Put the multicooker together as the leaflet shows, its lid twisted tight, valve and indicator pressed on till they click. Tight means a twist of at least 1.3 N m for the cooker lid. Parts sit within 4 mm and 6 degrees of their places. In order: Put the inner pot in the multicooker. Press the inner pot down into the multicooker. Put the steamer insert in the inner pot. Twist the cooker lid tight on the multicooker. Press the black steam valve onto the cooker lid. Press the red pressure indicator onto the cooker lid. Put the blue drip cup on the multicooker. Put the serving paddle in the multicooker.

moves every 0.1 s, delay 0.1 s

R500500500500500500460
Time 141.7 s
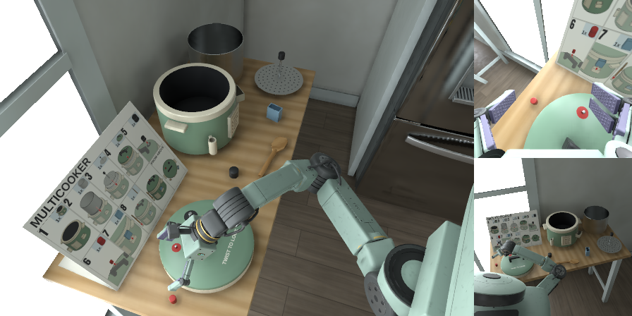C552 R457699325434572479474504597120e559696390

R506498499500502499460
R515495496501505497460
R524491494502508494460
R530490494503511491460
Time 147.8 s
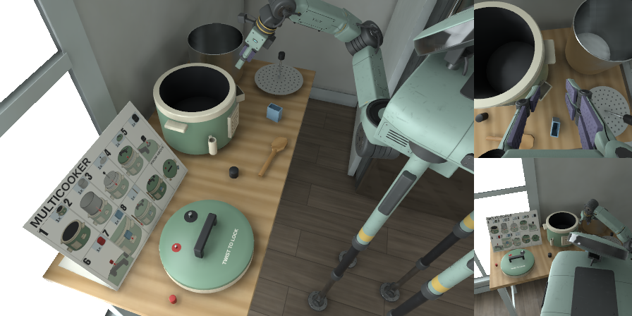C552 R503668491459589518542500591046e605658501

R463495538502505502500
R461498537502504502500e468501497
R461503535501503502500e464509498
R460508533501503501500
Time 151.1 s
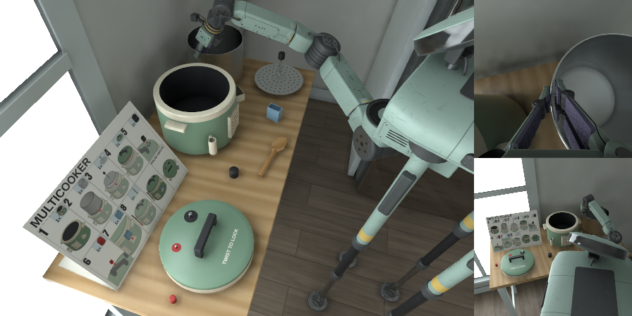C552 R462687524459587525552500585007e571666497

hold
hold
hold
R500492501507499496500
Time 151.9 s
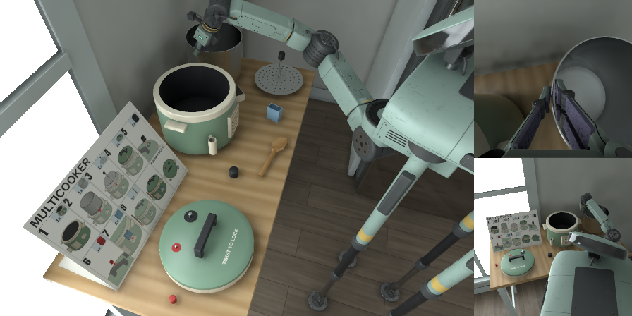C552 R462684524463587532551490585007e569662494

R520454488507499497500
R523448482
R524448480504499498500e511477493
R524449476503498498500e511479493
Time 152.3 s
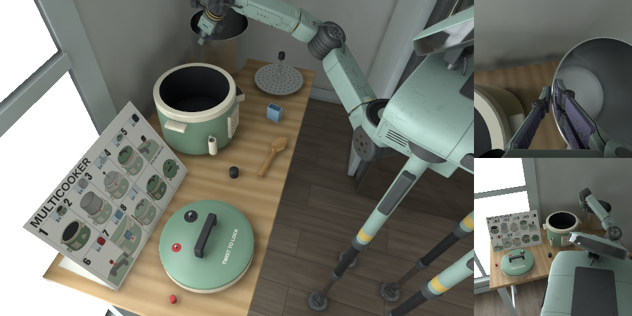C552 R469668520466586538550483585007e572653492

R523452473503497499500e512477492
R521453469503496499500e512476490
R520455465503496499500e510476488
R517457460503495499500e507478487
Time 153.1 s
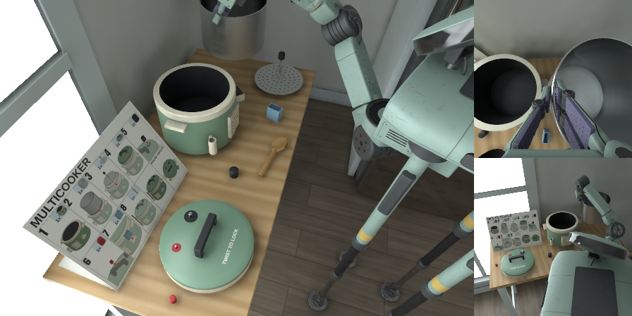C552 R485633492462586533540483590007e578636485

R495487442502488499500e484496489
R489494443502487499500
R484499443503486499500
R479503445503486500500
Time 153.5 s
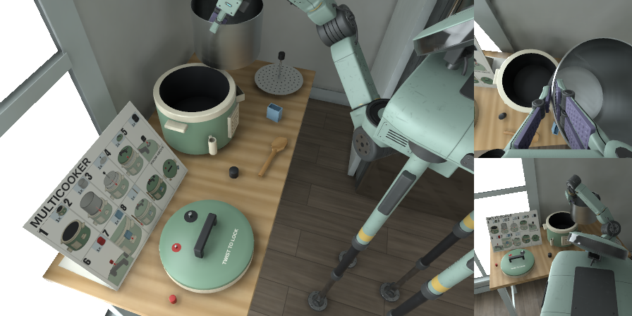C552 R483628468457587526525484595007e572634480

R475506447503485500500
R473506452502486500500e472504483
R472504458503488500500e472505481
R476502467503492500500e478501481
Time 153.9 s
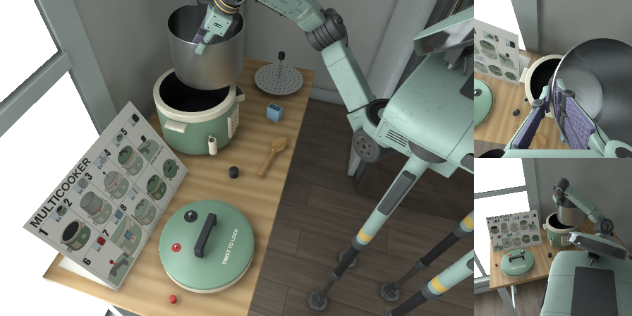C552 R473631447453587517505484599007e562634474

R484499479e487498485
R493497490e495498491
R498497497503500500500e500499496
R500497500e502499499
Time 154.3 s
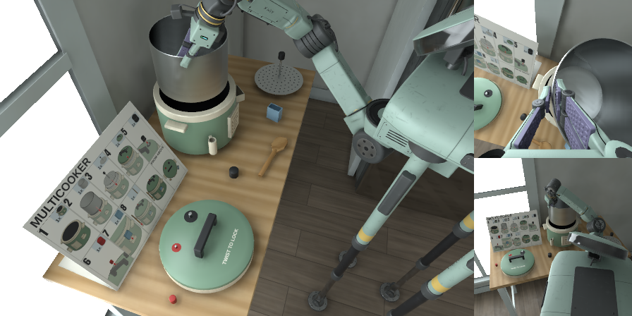C552 R465632436452587513498484599008e554635468

R500497500504500501500e503498499
Re503498500
hold
hold
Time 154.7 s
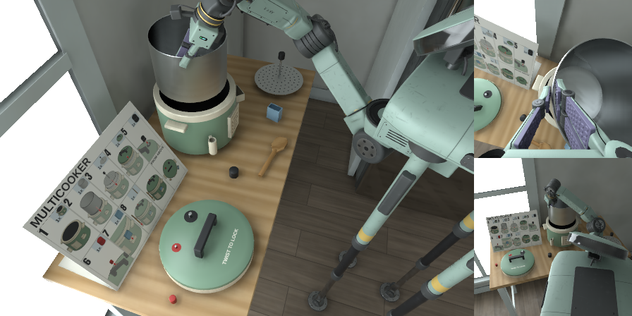C552 R465632436451586513497483599008e554635468

hold
R501497499504500501500
hold
R502501500503500500500
R502509500501500498500
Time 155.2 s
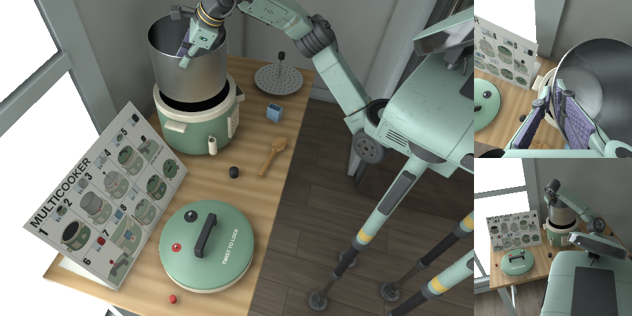C552 R465632436451586514498483598008e554634468

R502516500501500498500
R501518500
R502519500503500499500
R502519500
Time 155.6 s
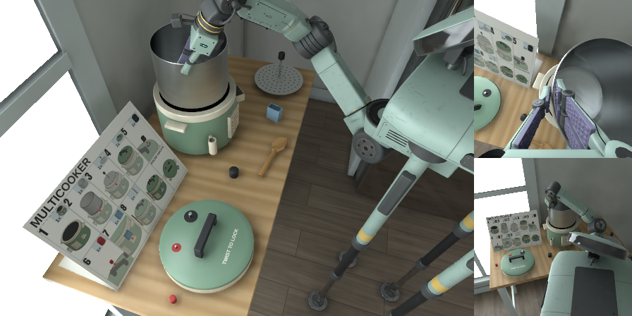C552 R465638436453587512497485599008e554638471

R501525500
R501533500
R501542500
R501546501503500500500
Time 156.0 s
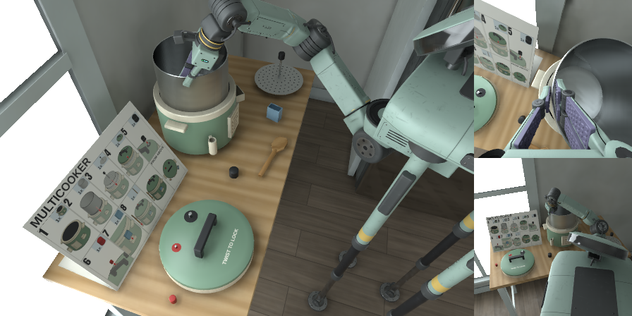C552 R465650436453587512497485599008e555643476

R501542500
R502533499
R501523499
R501516500
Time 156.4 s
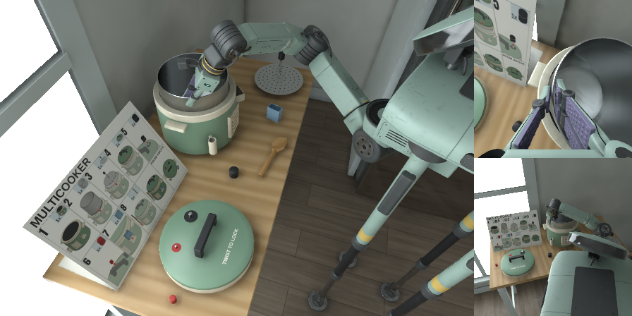C552 R465668436453587512497485599008e556652483

R501509500
hold
hold
hold
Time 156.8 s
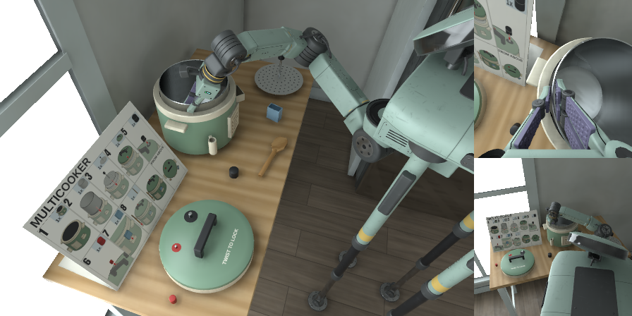C552 R465673436453587512497485599008e557654484

R500499500500500499522
R500497500e497502499
hold
R500499499
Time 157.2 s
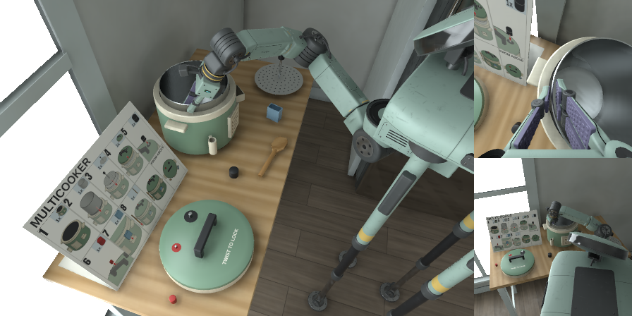C552 R465673437454588510497487599012e556655484

hold
hold
hold
hold
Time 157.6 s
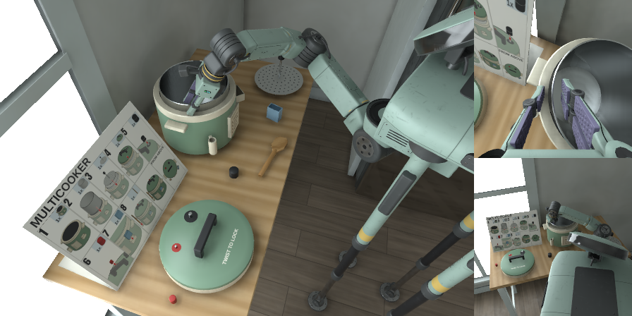C552 R465672436454588512497485599030e556655484

R505491499500500500522
R510481497
R514475497
R514477498
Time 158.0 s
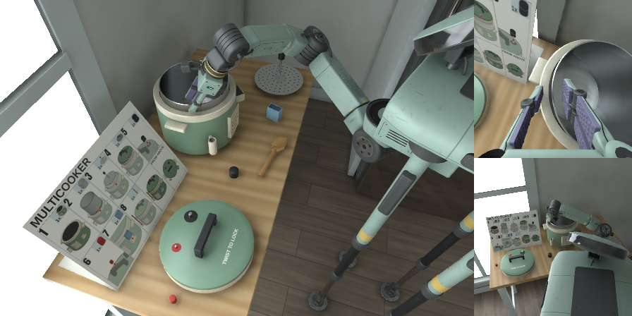C552 R468667436454588512497485599038e556653484

R516484507500501500500
R520491517500503500500
R528495529499506500500
R533495536499507500500
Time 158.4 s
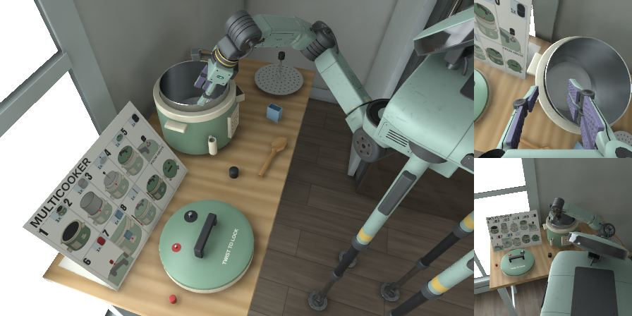C552 R475661440454588513500485599052e562649485

R536496540499509499500e534508520
R538497541498510499500
R538499540497512499500
R538500540498514499500e544499512
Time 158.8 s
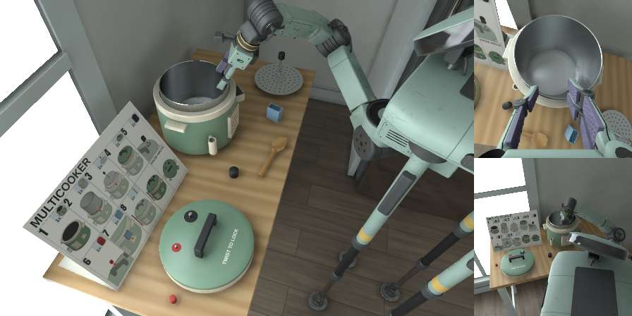C552 R490660456455588517513488598052e576652494

R537502539497517499500e548493508
R534504536497518499500e543494505
R532507534497519499500e535501505
R531510533497518500500e534505504
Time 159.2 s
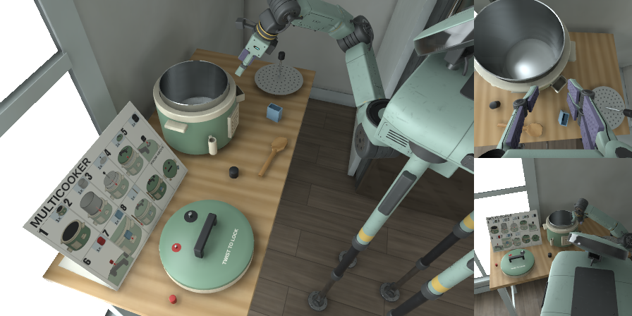C552 R505661472461589523536492593052e595652498

R532511535497518500500e543499500
R533512538497517500500e545499498
R535512540497515500500
R534513541498512501500
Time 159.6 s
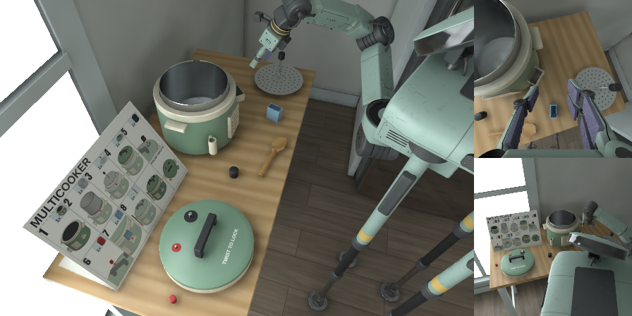C552 R519666487467590528558496581052e612652498

R534513542499511501500e544505493
R534512542499510500500e543504491
R534511542499509500500e536510493
R532513542499508500500e529517496
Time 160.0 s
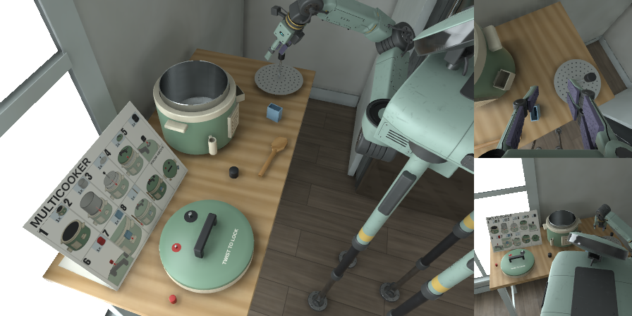C552 R533671504470590531570499571052e629656497

R530514541499507500500
R528514538499506500500
R520513530500504500500
R511510519500503500500
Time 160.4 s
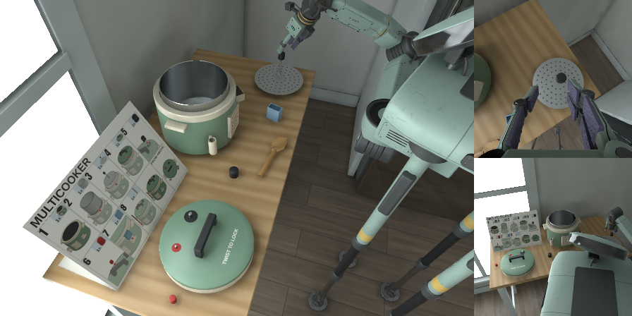C552 R545677521473591532576500564052e640664495

R504506509
hold
hold
hold
hold
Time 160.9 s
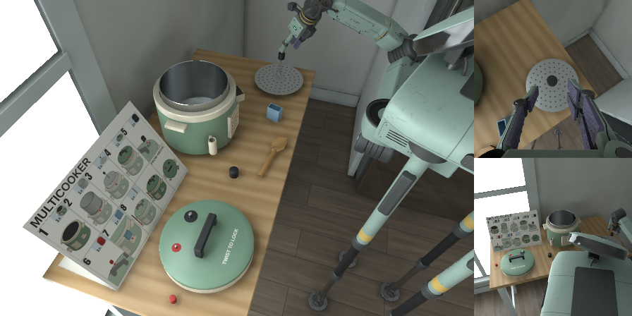C552 R547679525473591532578500563052e643666495

R497510503
R493521507
R491527509
R491528510
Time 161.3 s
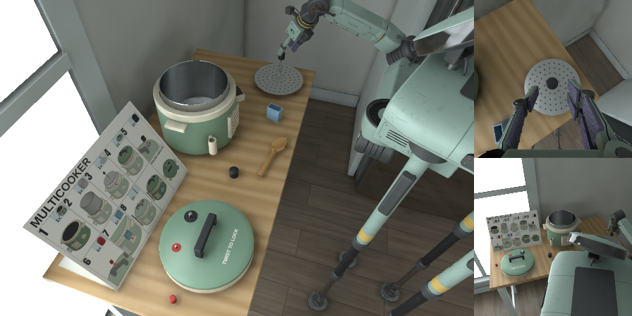C552 R545684526473591532578500563052e642668495

R493524509
R494519507
R497510503
R499503501
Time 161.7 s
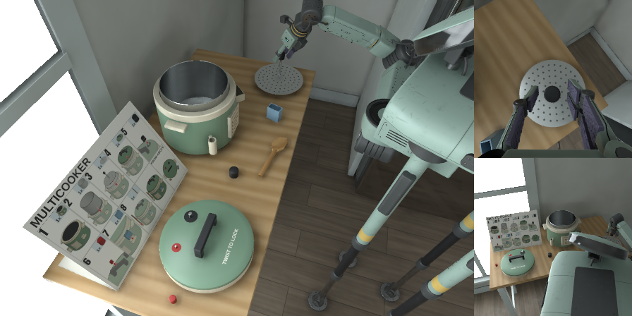C552 R542694530473591532578500563052e641673497

R500500500501500500500
hold
hold
R500500500500500500460
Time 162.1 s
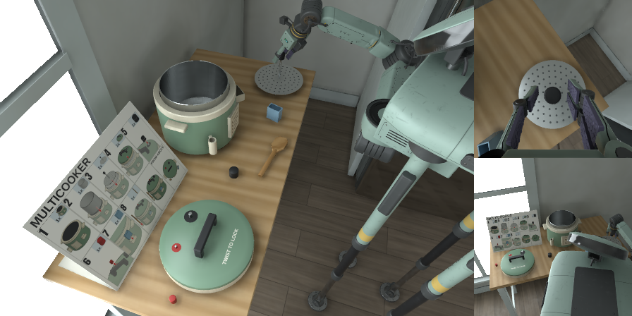C552 R542694530473591533578500563052e641673497

R500500500500500500460
R500500500500500500460
R500500500500500500460
R500500500500500500460
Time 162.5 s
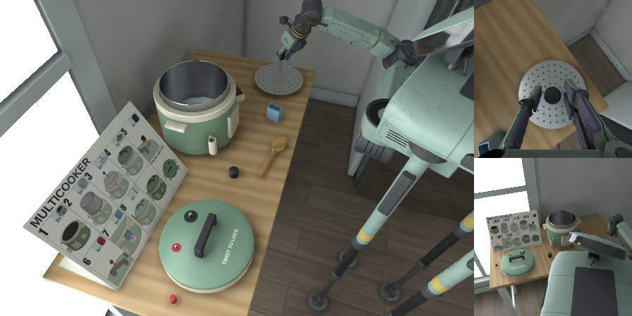C552 R542694530473591533578500563036e641673497

hold
hold
hold
hold
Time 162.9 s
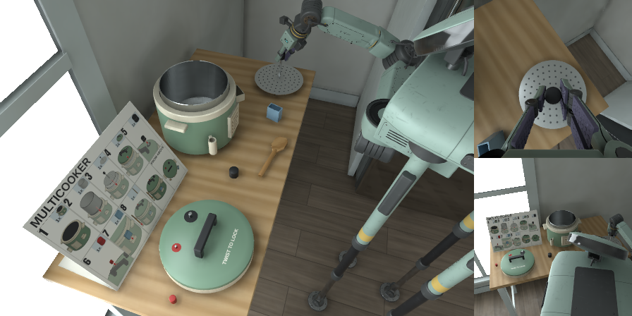C552 R542694530473591533578500563025e641673497

hold
hold
hold
R500489499
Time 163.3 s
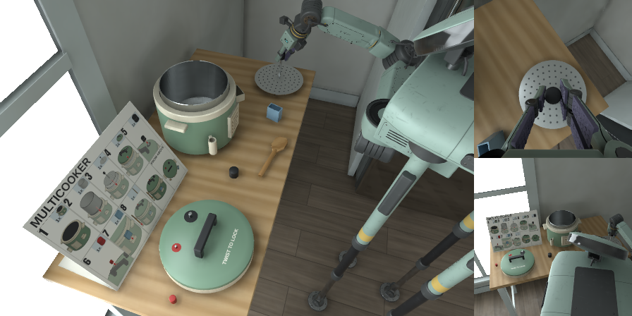C552 R542694530473591533578500563024e641673497

R498477498500499500500
R493464494500498500500
R487456489500497500500
R482453485500496500500
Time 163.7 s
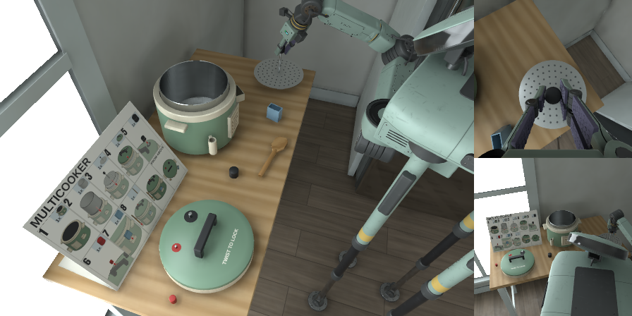C552 R541683528473591532576500565024e639668497

R478453482500495500500
R475455480501494501500e471475500
R474458479501494501500
R472460478501494500500
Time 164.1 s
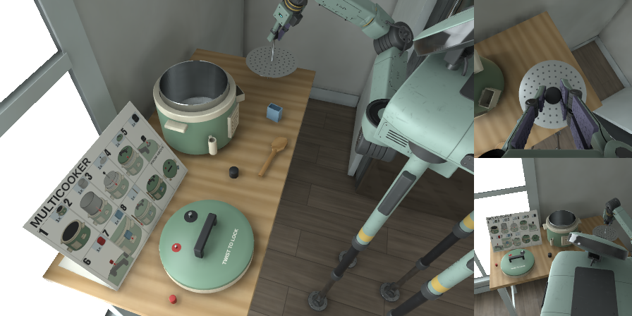C552 R531664520470591530571500570024e628656497

R470460476500493500500
R469462474500492500500
R468465473500492501500
R466466472501492501500
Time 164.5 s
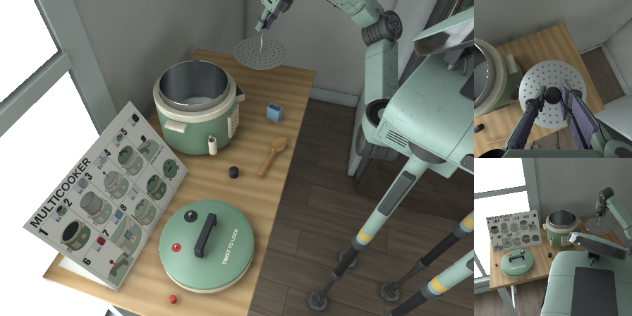C552 R518648510468591526563500577024e614645495

R465469471501491501500
R464472470501491501500
R463476469500491500500
R461479467500490500500e457490486
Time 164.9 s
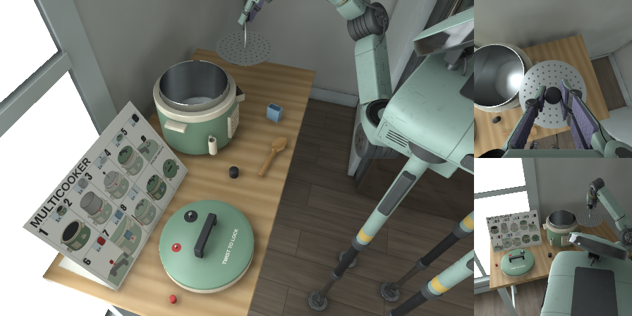C552 R504635498464591523553500585024e599636490

R461483467501490501500e455498489
R459489465500489501500e455501488
R459495465500489501500e457501485
R459500464500490501500e462502484
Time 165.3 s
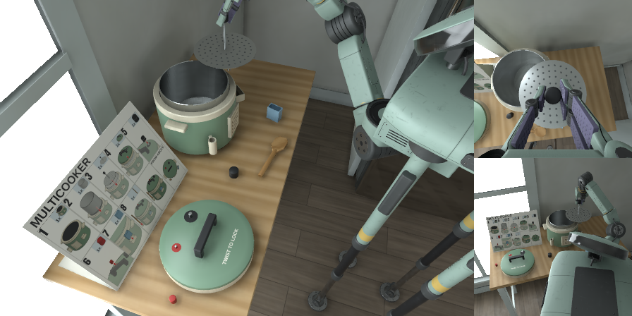C552 R487629483462591517540500592024e580633484

R460505464500491501500e465502483
R463509466501493500500e469502484
R465512469500495500500
R474510476500497501500
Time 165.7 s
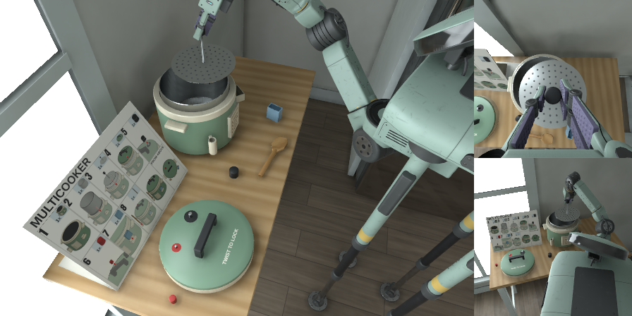C552 R471632469460591513528499596024e565634476

R484507485
R493503493
hold
R499500500
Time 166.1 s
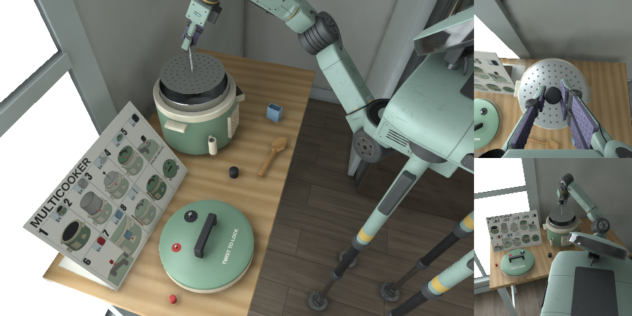C552 R464635463459590512527500596024e559635473

hold
hold
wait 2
R501509500
R500521500501500499500
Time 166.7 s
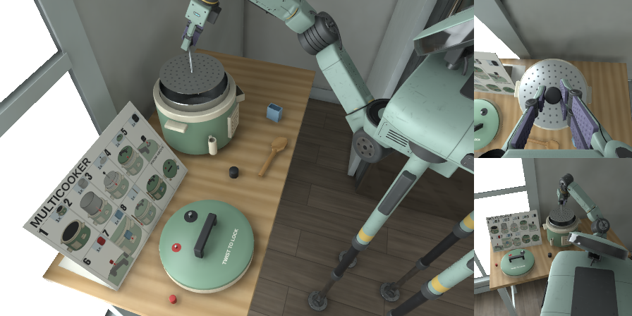C552 R464635463459590512527500596024e558635473

R500536501
R500546501
R501552501
R500551500
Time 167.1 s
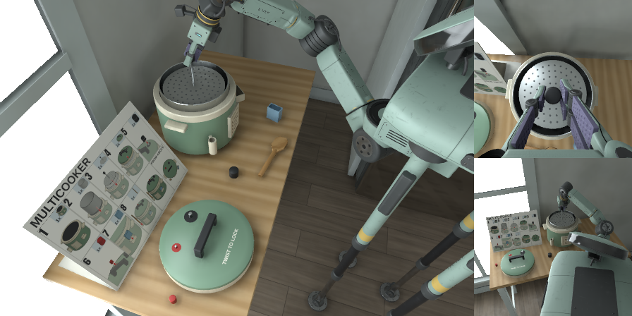C552 R464651463459590513527498596024e561642480

R500551500
R500546500e505526516
R501536500
R501526500
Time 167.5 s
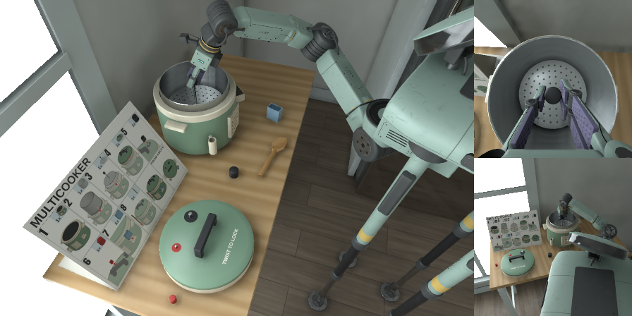C552 R464672463459590513527499596024e564652488

R500517500
R500512499
R500507499
R501502500
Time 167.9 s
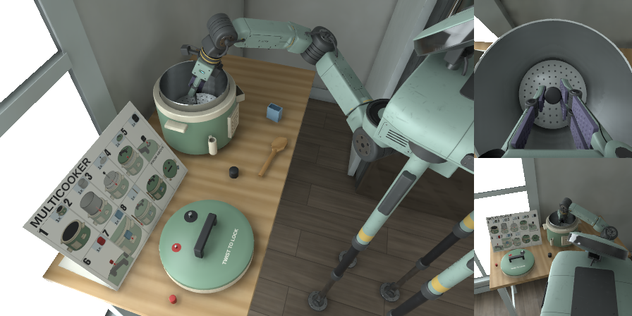C552 R464679463459590512527499596024e565657491

hold
hold
R500502500500500500518
hold
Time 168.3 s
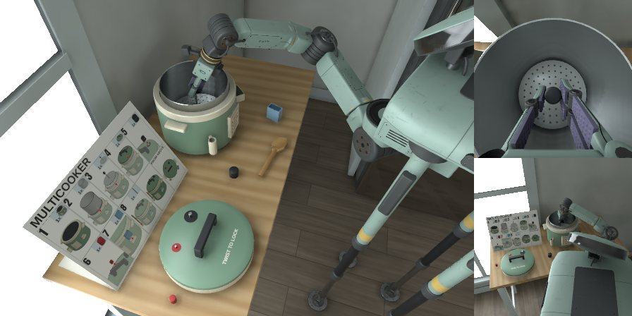C552 R464679463459590512527499596024e565658491

hold
hold
hold
hold
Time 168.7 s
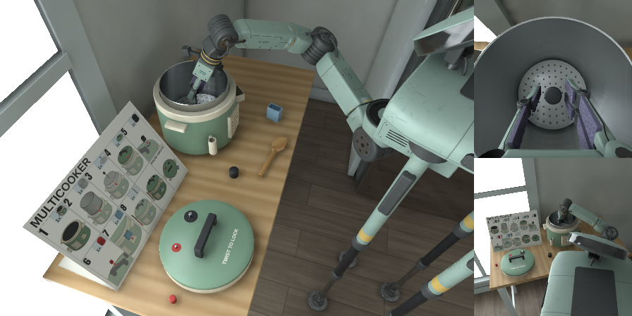C552 R464680463459590512527499596042e565658491

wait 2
R504490499500500500509
R509478497
R515467496
R517464495
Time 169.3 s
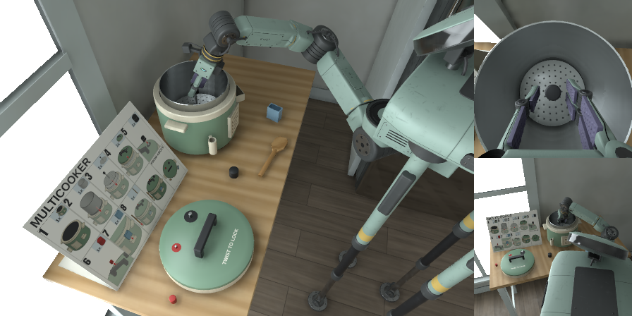C552 R466675463459590512527499596050e566656491

R514469492500498500500
R511478486500496499500
R509487474500493499500
R509491460500489499500
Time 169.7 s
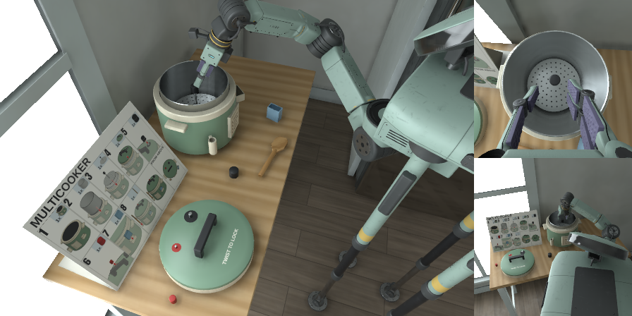C552 R472663459459591511524499597051e568649489

R510493449500485499500e488498492
R510494445500483498500e484500491
R509496444500482498500
R508498444499481498500
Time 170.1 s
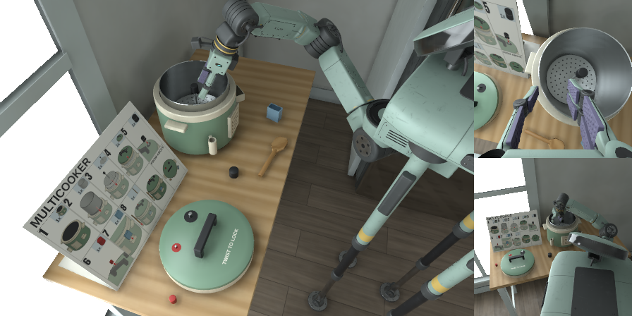C552 R476659440459591504505498600051e564648486

R507501447499481498500
R506503449500480498500
R504505451500480499500
R503507454500481499500
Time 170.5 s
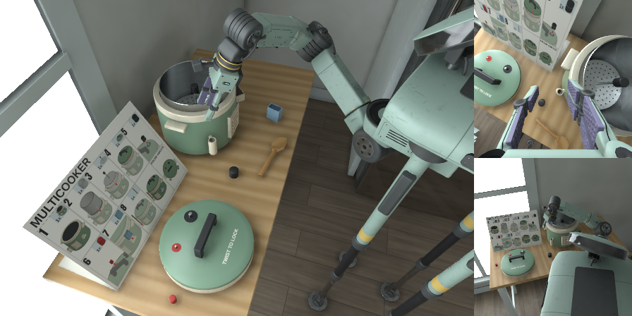C552 R479659417462592492477499597051e556647480

R503509456500481498500
R502511456500480498500
R500513459500481498500
R500515460500481498500
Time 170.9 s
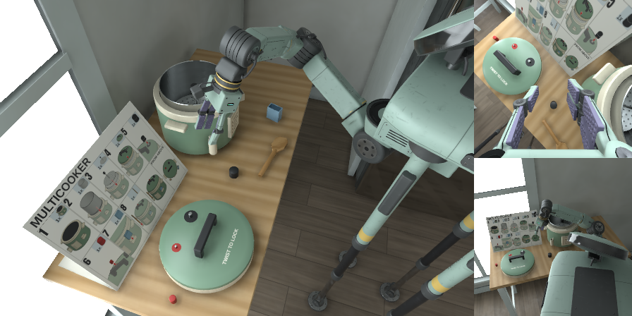C552 R480663399468593483451499587051e547649473

R500517460500480499500e476514481
R500519461501480499500e477515481
R499521462501481499500e478514479
R499524461501481499500
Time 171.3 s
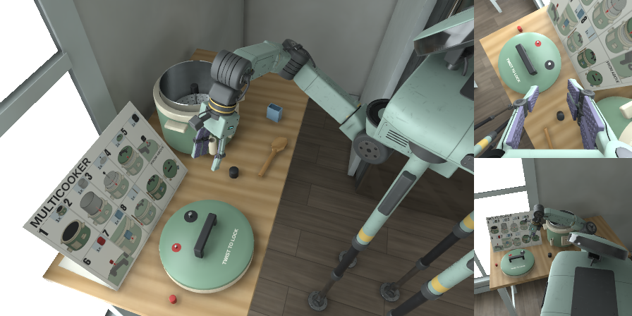C552 R480670382476594476429499570051e537654465

R499527460501481499500
R499529460501481499500
R500530461501482499500
R500531463501484500500
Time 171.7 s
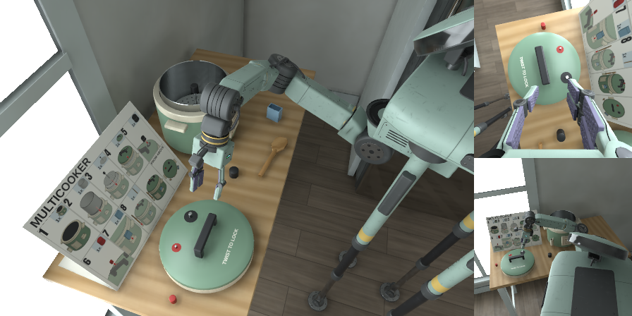C552 R480681365485595472412500547051e528660455

R500526473500489500500
R499520483500494500500
R499510493
R500503498
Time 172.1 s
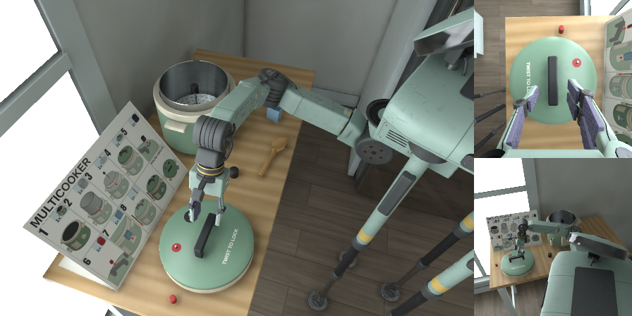C552 R480692353490595471405500532051e523665447

hold
R500500500
R500502499
R499511497
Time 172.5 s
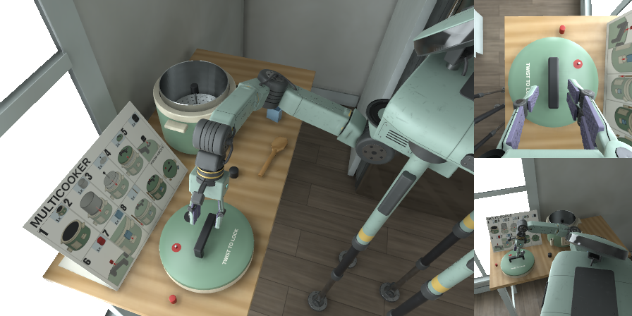C552 R480693353490595471405500532051e523665447

R498522495
R497528492
R497529491
R497526492
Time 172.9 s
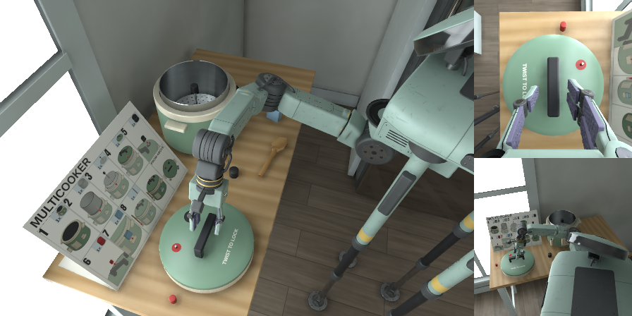C552 R479700351490595471405500532051e522669446

R498520494
R499511497499500500500
R500504499
hold
